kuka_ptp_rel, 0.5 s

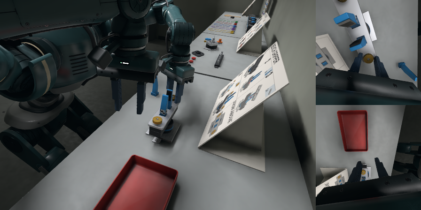R joints 147 57 -122 114 -58 95 -42, 367 -262 192, 0 -1 -100, -100 -3 0, 38. L joints 111 10 -100 87 -69 85 -60, 442 -19 95, 0 0 -100, -72 69 0, 35. Torso joints 261. Base. Camera 485 -604 428, -13 83 -54, 98 20 7

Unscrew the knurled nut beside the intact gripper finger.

L: PTP_REL {A1 -3.55, A2 0.60, A3 4.53, A4 0.10, A5 -3.78, A6 3.34, A7 -50.76}
L: GRIP(0.0)
